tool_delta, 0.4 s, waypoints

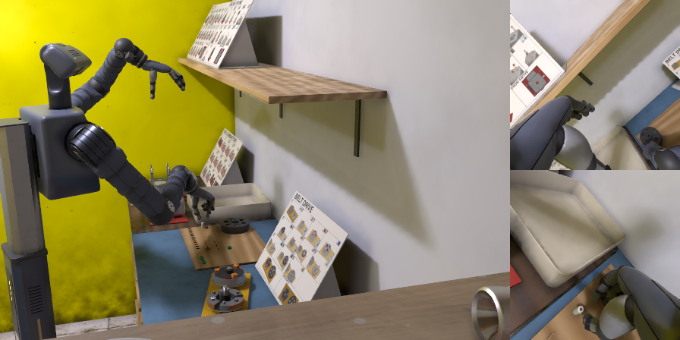R -220 744 2094, 0 100 -1, 81 0 58, 12, tips 15 28 124, 15 66 125, 7 43 74, -10 41 66, -21 39 59. L -332 236 2053, 23 97 10, -96 24 -12, 96, tips 15 12 123, 21 -106 124, 4 -106 125, -13 -107 122, -28 -104 102. Camera 1609, 0 26 97, 100 1 0

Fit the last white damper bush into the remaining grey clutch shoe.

R504499513500500500501t500500500i500500500m500501500r500500500l500500500 L500500500
